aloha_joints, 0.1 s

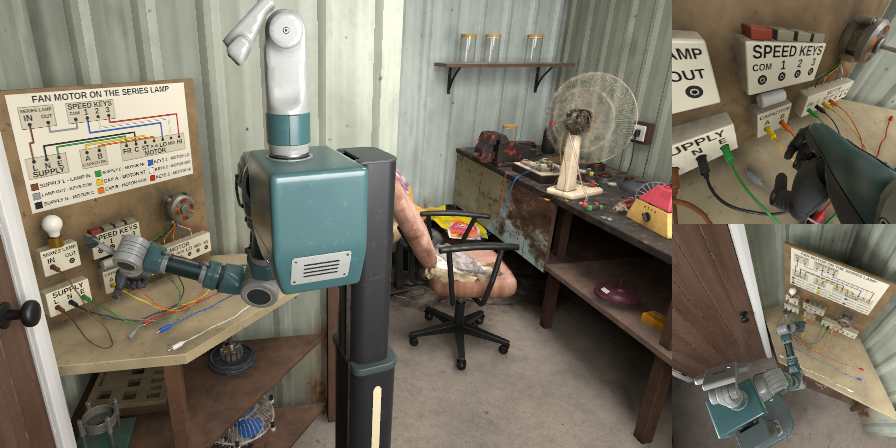R joints -3 21 21 107 -18 -89 99, 415 -504 879, 41 -15 -90, -35 -94 0, 11, tips 18 29 106, 17 66 108, 6 44 74, -10 40 66, -22 39 59. Torso joints 770. Base. Camera 248 788 1520, -31 -88 -35, -94 34 0
[-0.057, 0.361, 0.367, 1.876, -0.314, -1.562, 1.721, 0.12, 0.018, 0.029, 0.106, 0.017, 0.066, 0.108, 0.006, 0.044, 0.074, -0.010, 0.040, 0.066, -0.022, 0.039, 0.059, 0.770, 0.000, 0.000, 0.000]

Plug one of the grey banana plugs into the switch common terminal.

[-0.054, 0.361, 0.366, 1.872, -0.317, -1.563, 1.723, 0.11, 0.018, 0.028, 0.107, 0.017, 0.065, 0.108, 0.006, 0.044, 0.074, -0.010, 0.040, 0.065, -0.022, 0.039, 0.059, 0.770, 0.000, 0.000, 0.000]
